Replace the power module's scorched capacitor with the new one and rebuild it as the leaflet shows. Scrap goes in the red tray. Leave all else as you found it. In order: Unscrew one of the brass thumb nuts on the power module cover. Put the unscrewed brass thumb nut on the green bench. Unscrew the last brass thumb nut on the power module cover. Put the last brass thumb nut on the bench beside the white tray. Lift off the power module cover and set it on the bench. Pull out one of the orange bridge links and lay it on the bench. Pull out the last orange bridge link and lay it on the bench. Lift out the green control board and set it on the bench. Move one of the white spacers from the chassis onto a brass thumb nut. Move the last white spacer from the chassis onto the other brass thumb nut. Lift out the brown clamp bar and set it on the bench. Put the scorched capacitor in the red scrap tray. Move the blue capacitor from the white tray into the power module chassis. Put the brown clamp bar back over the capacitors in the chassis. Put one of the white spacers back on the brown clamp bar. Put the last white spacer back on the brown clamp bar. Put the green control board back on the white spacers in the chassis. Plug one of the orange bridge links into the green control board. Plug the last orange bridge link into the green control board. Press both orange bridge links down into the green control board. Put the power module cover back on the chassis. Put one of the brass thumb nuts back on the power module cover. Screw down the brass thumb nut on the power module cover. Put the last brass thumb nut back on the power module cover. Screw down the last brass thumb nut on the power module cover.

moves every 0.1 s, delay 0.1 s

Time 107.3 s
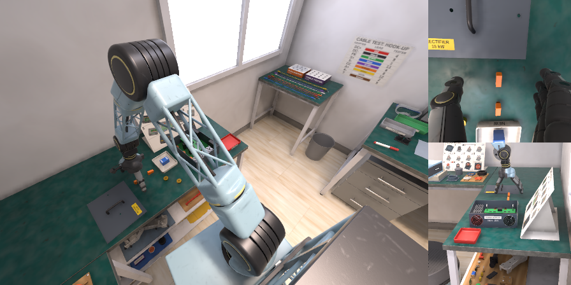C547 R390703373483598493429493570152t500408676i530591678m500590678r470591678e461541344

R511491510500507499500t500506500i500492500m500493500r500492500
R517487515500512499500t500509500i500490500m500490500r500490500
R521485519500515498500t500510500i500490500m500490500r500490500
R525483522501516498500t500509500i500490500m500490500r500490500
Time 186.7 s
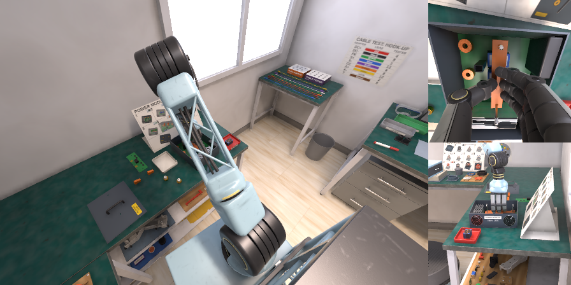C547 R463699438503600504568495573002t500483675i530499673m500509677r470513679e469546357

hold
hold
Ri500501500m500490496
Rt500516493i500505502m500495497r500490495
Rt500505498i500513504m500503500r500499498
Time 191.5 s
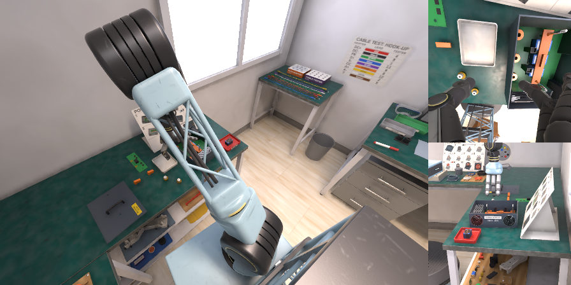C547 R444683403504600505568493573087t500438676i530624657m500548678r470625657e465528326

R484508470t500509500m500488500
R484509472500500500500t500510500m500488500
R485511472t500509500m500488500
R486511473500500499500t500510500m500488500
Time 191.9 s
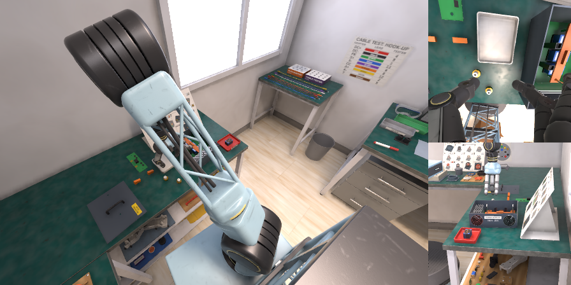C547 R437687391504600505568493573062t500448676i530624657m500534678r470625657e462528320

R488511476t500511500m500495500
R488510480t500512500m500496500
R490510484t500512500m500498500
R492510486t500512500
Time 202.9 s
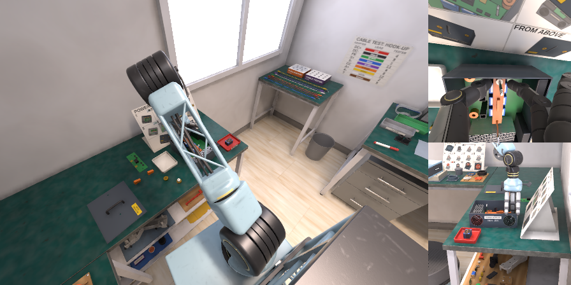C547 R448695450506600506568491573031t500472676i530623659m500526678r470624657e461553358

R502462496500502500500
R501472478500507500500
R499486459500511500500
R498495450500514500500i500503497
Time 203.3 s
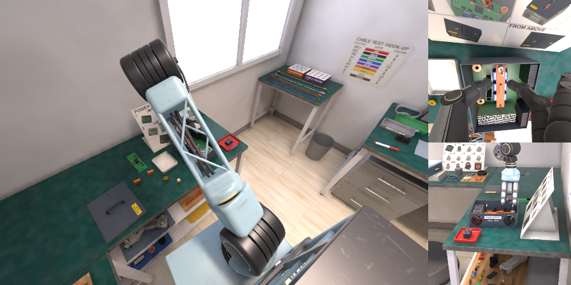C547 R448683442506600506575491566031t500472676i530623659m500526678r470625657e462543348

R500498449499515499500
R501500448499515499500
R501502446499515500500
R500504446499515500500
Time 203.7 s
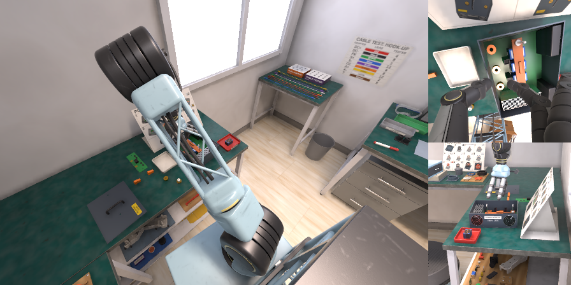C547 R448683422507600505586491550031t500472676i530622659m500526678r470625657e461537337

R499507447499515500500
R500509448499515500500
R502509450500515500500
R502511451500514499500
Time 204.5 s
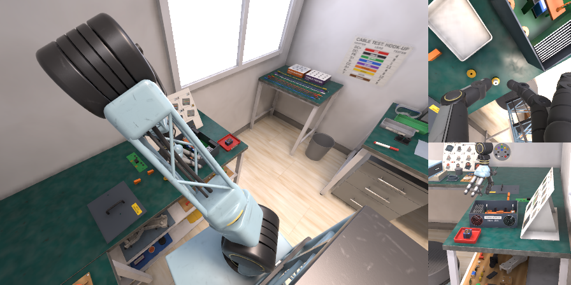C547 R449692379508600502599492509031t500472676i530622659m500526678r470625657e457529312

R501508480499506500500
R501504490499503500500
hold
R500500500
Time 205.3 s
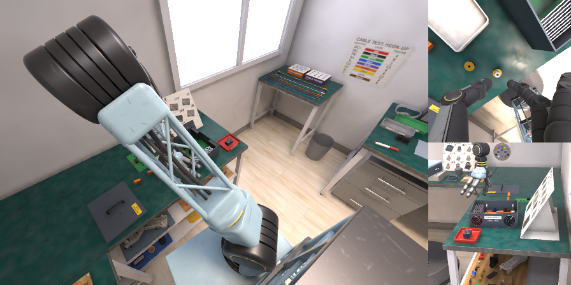C547 R449695374508600501600492503031t500472676i530622659m500526678r470625657e456529311

R500524501
R500523500
R500518500
R500513500
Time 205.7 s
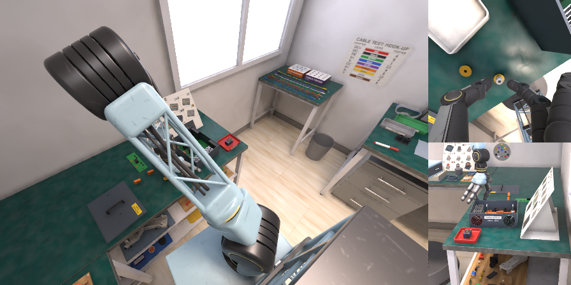C547 R449706374506600500600494503031t500472676i530622659m500526678r470625657e453534320

R500506500
hold
hold
hold
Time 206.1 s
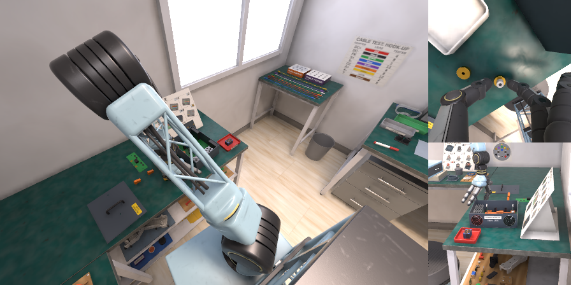C547 R449707374505600501600495503031t500472676i530622659m500526678r470625657e453535321

Rt500504501m500497501
hold
Rt500505501
Rt500506500m500497501
Rt500507500m500497501
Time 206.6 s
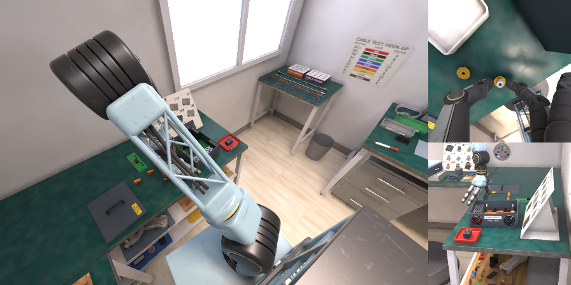C547 R449707374505600501600495503023t500477677i530622659m500523679r470625657e453535321

Rt500506499m500496500
Rm500495499
Rt500504499m500495499
Rt500505499m500495499
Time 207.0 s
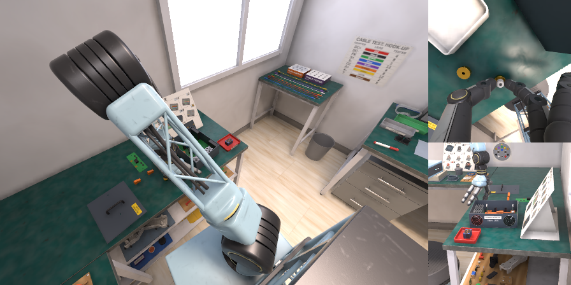C547 R449707374505600501600495503013t500482676i530622659m500519679r470625657e453535321

Rt500506499
Rt500506499m500495499
hold
R501499500
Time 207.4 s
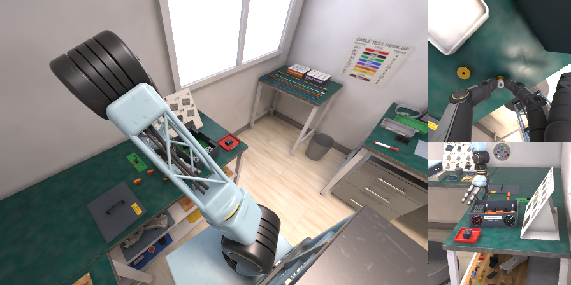C547 R449707374505600501600495503011t500484676i530622659m500519679r470625657e453535321

R501492500t500504499
R501482501499498500500t500502499m500493498
R502470505500492500500t500501499
R506463513500487499500
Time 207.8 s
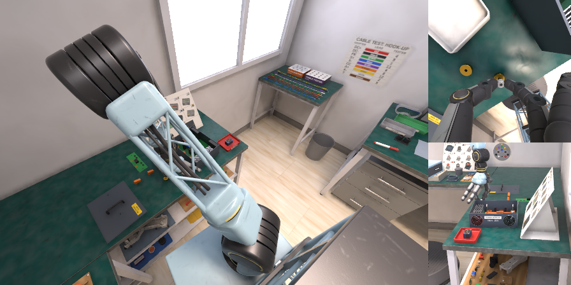C547 R450700375505600501600495508011t500484676i530622659m500518680r470625657e457531317

R512464525500484499500
R518469536500482499500
R524476543500482499500
R527482545500482499500
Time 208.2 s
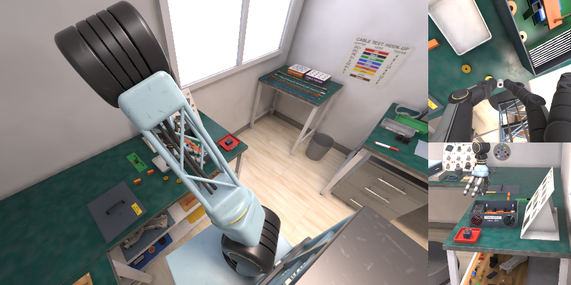C547 R456686388506600502594494533011t500483676i530622659m500517679r470625657e467525319

R526488547500482499500
R525492549500482499500
R523495549500482500500
R522496546501483500500
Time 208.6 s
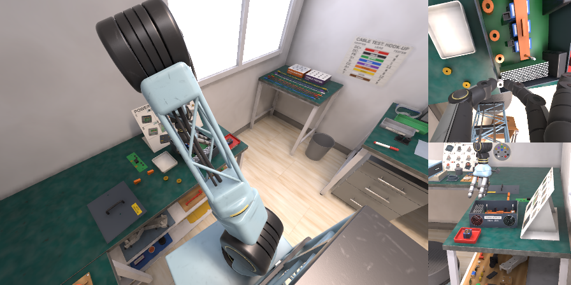C547 R466682406506600503584493554011t500483676i530622659m500517679r470625657e472525328

R521498541501485500500
R519501533501488500500
R513506522501492500500
R507508513501496500500
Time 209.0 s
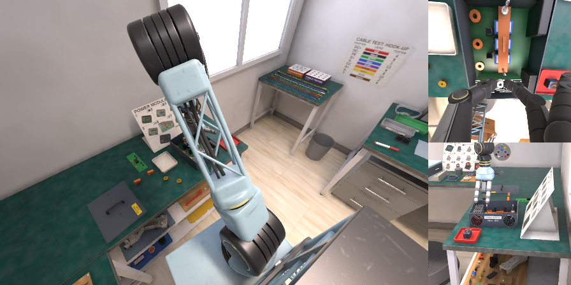C547 R475683423505600505570493571011t500483676i530622659m500517679r470625657e478529341

R502506505
hold
R500500500501500500500
hold
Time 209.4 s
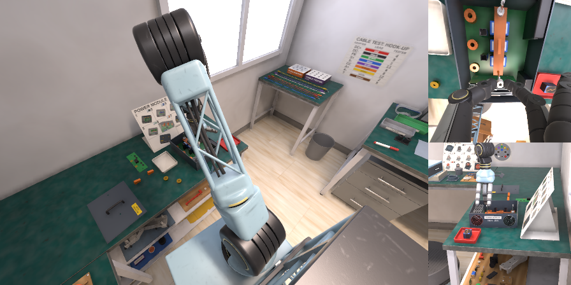C547 R475684425505600506569492572011t500483676i530622659m500517679r470625657e478530343

hold
R500501500
R499503500
R498504500
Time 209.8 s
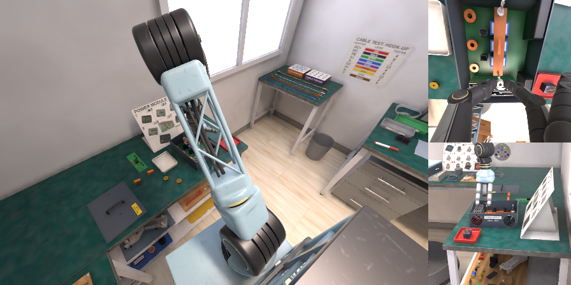C547 R475685425505600506569492572011t500483676i530622659m500517679r470625657e478531343

R498504500
R498503500
R499502499
hold
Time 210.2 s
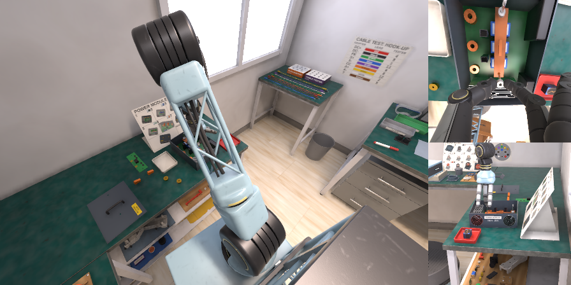C547 R474686425505600506569492572011t500483676i530622659m500517679r470625657e477531344

R501500499
R502501500
R501502501
R500502501
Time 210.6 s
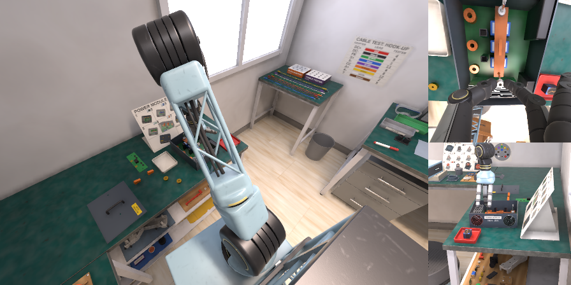C547 R475687425505600506569492572011t500483676i530622659m500517679r470625657e477531344

R499502501
R500501500
R501501499
hold
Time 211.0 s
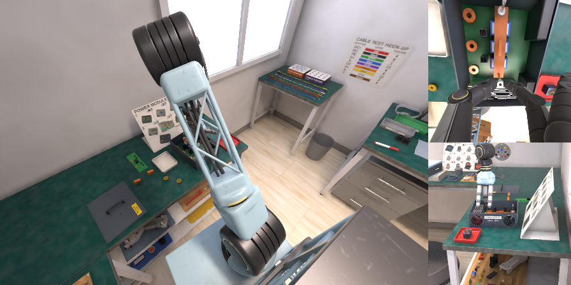C547 R475687425505600506569492572011t500483676i530622659m500517679r470625657e477532345

hold
hold
R500505500
R499511500
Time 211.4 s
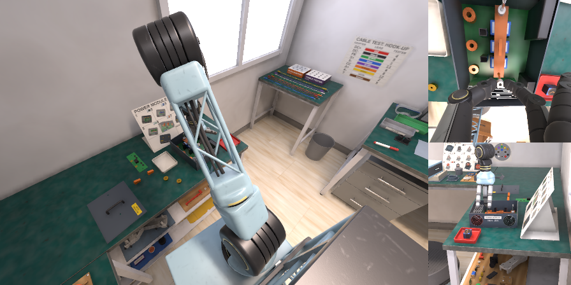C547 R475688425505600506569492572011t500483676i530622659m500517679r470625657e477532345

R499515500
R499516500
R500516500
R500516500
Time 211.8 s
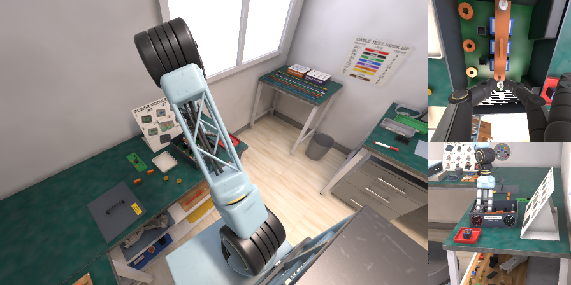C547 R474695425505600506569492572011t500483676i530622659m500517679r470625657e475536349

R500513500
R500509500
R500505500
R500502500
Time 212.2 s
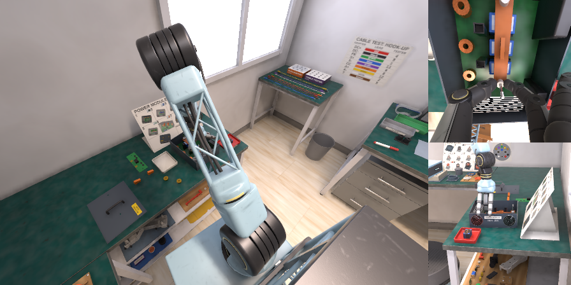C547 R474699425505600506569492572011t500483676i530622659m500517679r470625657e474538351

Rt500500499i500502499
Rm500493498
Rt500501500i500501499m500495499
Rt500501500i500499501m500498499
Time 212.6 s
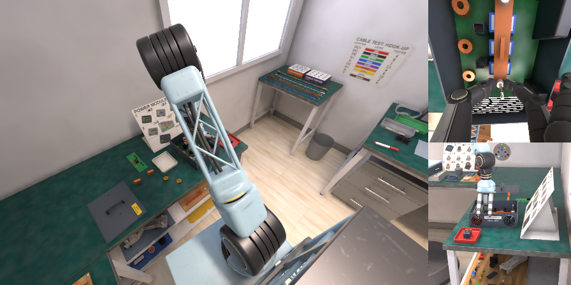C547 R474699425505600506569492572011t500482676i530623658m500517679r470625657e474538351

Rt500501500i500498502m500501500
Rt500500499i500499501
Rt500499500m500501500
Rm500501500
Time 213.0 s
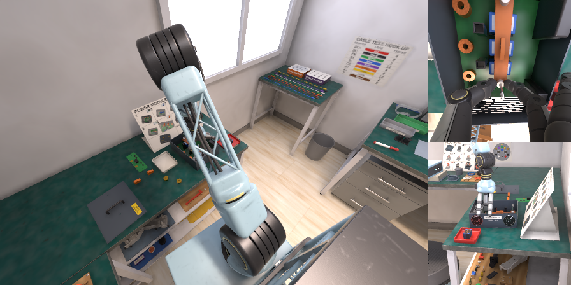C547 R474699425505600506569492572013t500482676i530622659m500519679r470625657e474538351

Rt500497501m500503500
Rt500493500i500501499m500506499
Rt500491500i500502498m500507499
hold
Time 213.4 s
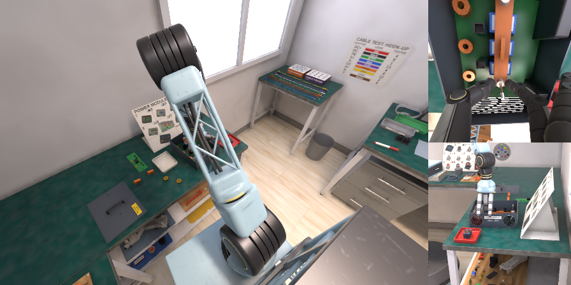C547 R474699425505600506569492572021t500478676i530623659m500522679r470625657e474538351

hold
R500490500m500501500
R499479500
R499469501
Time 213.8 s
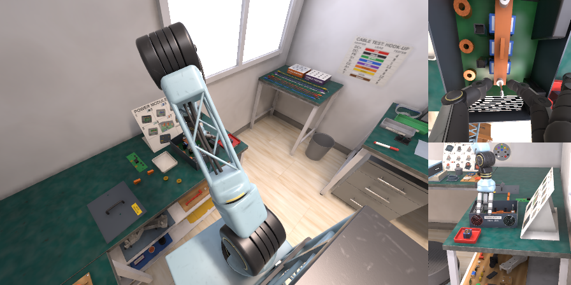C547 R474695425505600506569492572030t500472676i530624657m500526679r470625657e475536349

R500466501
R499471500
R497479499499500500500
R497489499
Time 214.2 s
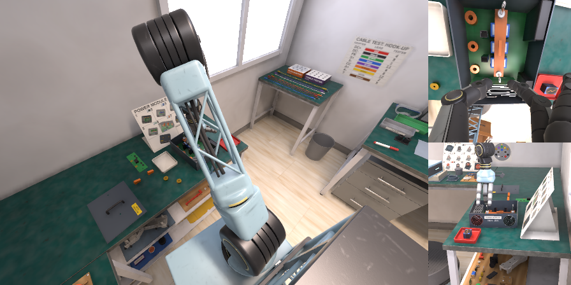C547 R474683425505600506569492572031t500472676i530624657m500526679r470625657e478530342

hold
hold
hold
Rt500496501i500499501m500503501r500498502
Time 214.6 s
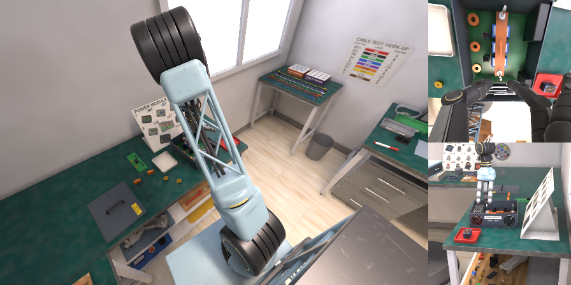C547 R473682425505600505569493572031t500472676i530624657m500526679r470625657e478529342

Rt500481505i500491507m500518504r500490507
Rt500458506i500479515m500535504r500478515
Rt500444500i500471518m500553500r500472517
Rt500455497i500475514m500548496r500476514
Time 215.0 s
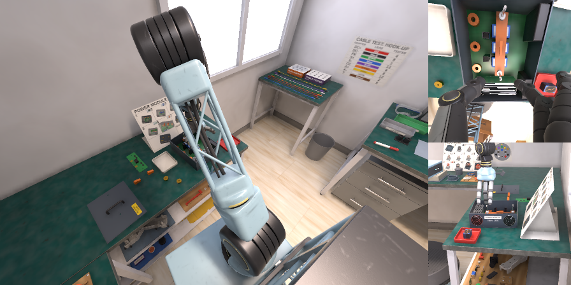C547 R473682425505600505569493572098t500439683i530606670m500559684r470606670e478530342

Rt500473495r500485508
Rt500484495m500513496
hold
hold
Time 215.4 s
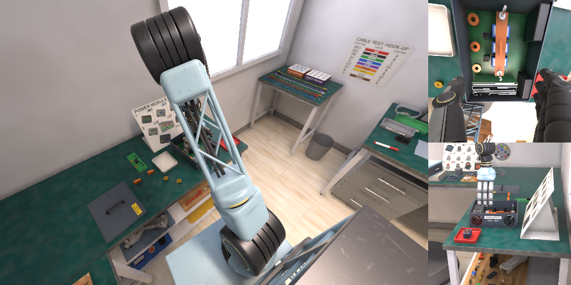C547 R473682425505600505569493572152t500410677i530591678m500590678r470591678e478530342

R489498499t500501498i500496500m500497499r500496500
R476497497499500501500t500506499i500492500m500493500r500492500
R464497495t500509500i500490500m500491500r500490500e484504492
R457497493499500501500t500510500i500490500m500490500r500490500e479505490
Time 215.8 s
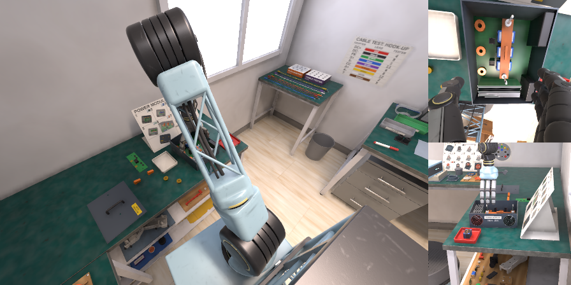C547 R465681424504600504569494572145t500414676i530583678m500583678r470583678e474530340

R449498491t500510500i500490500m500490500r500490500e478506491
R445500491499500501500t500508500i500490500m500490500r500490500e478508492
R445502491t500506500i500489500m500490500r500489500
R446502491499500501500t500506500i500489500m500489500r500489500
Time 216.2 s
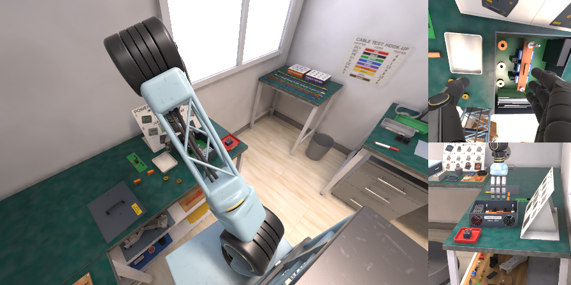C547 R442681420503600503569495572123t500424677i530570678m500571678r470570678e464534336

R446503490499500502500t500506499i500489500m500489500r500489500
R446505490499500502500t500507499i500489500m500489500r500489500
R446507492499499502500t500508499i500488500m500489500r500489500
R445510493499499502500t500509500i500488500m500488500r500489500
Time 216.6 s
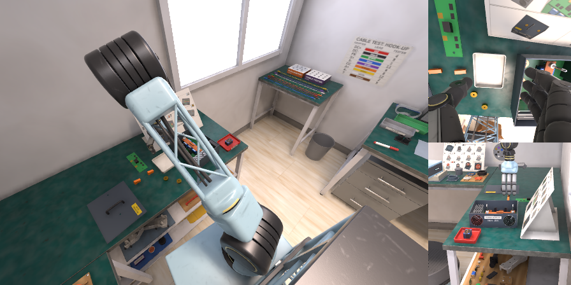C547 R419683416502600502569498572102t500432676i530557678m500557678r470557678e455540334

R446513494t500510500i500488500m500488500r500489500
R447516495499500501500t500510500i500489500m500488500r500488500
R448517494499500502500t500510500i500489500m500489500r500488500
R451518494499500502500t500510500i500488500m500489500r500488500
